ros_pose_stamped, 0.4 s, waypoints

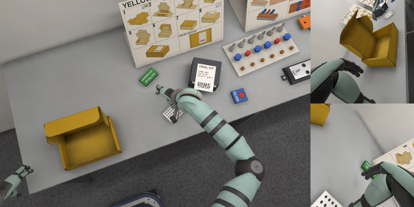R 561 -358 902, 0 -1 -100, 91 42 -1, 79, tips 13 -7 104, 18 85 106, 4 85 105. L 423 213 1001, 5 -3 -100, -76 64 -5, 73, tips 12 3 105, 18 -82 105, 3 -83 105. Base. Camera 281 -213 1932, 26 -9 -96, -34 -94 0
right_pose: {position: {x: 0.5605, y: -0.3576, z: 0.9024}, orientation: {x: 0.540, y: 0.842, z: -0.005, w: 0.001}}
right_gripper: {position: 0.0795}
right_thumb: {thumb_x: 0.0127, thumb_y: -0.0069, thumb_z: 0.1044}
right_index: {index_x: 0.0178, index_y: 0.0850, index_z: 0.1056}
right_middle: {middle_x: 0.0035, middle_y: 0.0854, middle_z: 0.1051}
left_pose: {position: {x: 0.4226, y: 0.2127, z: 1.0006}, orientation: {x: -0.421, y: 0.907, z: -0.022, w: 0.015}}
left_gripper: {position: 0.0727}
left_thumb: {thumb_x: 0.0123, thumb_y: 0.0030, thumb_z: 0.1047}
left_index: {index_x: 0.0176, index_y: -0.0821, index_z: 0.1050}
left_middle: {middle_x: 0.0033, middle_y: -0.0826, middle_z: 0.1055}
base: {forward: 0.0000, left: 0.0000, turn_left: 0.000}

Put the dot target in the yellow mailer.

right_pose: {position: {x: 0.5101, y: -0.3790, z: 0.8884}, orientation: {x: 0.533, y: 0.846, z: -0.005, w: -0.003}}
right_thumb: {thumb_x: 0.0127, thumb_y: -0.0069, thumb_z: 0.1046}
right_index: {index_x: 0.0178, index_y: 0.0858, index_z: 0.1057}
right_middle: {middle_x: 0.0036, middle_y: 0.0855, middle_z: 0.1051}
left_pose: {position: {x: 0.4225, y: 0.2126, z: 1.0003}, orientation: {x: -0.421, y: 0.907, z: -0.022, w: 0.015}}
left_gripper: {position: 0.0730}
left_thumb: {thumb_x: 0.0122, thumb_y: 0.0033, thumb_z: 0.1047}
left_index: {index_x: 0.0181, index_y: -0.0825, index_z: 0.1052}
left_middle: {middle_x: 0.0033, middle_y: -0.0824, middle_z: 0.1055}
base: {forward: -0.0001, left: 0.0000, turn_left: 0.000}
